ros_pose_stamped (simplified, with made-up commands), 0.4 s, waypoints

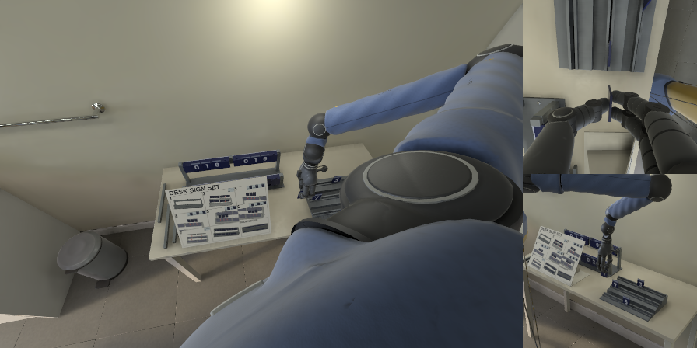R 377 -553 139, -5 5 -100, -86 51 7, 0, tips 0 -10 176, 15 9 178, -15 9 177. Base. Head -41 52. Camera 110 -60 953, 47 -40 -79, -65 -76 0
pose: {position: {x: 0.3770, y: -0.5525, z: 0.1391}, orientation: {x: 0.495, y: -0.868, z: -0.034, w: 0.010}}
gripper: {position: 0.0000}
thumb: {thumb_x: 0.0000, thumb_y: -0.0103, thumb_z: 0.1756}
index: {index_x: 0.0152, index_y: 0.0093, index_z: 0.1775}
middle: {middle_x: -0.0152, middle_y: 0.0094, middle_z: 0.1772}
base: {forward: 0.0000, left: 0.0000, turn_left: 0.000}
head: {pan: -0.713, tilt: 0.905}

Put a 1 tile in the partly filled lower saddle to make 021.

pose: {position: {x: 0.4758, y: -0.5194, z: 0.1473}, orientation: {x: 0.492, y: -0.870, z: -0.032, w: 0.011}}
thumb: {thumb_x: 0.0000, thumb_y: 0.0212, thumb_z: 0.1565}
index: {index_x: 0.0152, index_y: -0.0150, index_z: 0.1643}
middle: {middle_x: -0.0152, middle_y: -0.0142, middle_z: 0.1648}
base: {forward: -0.0001, left: 0.0000, turn_left: 0.000}
head: {pan: -0.710, tilt: 0.905}
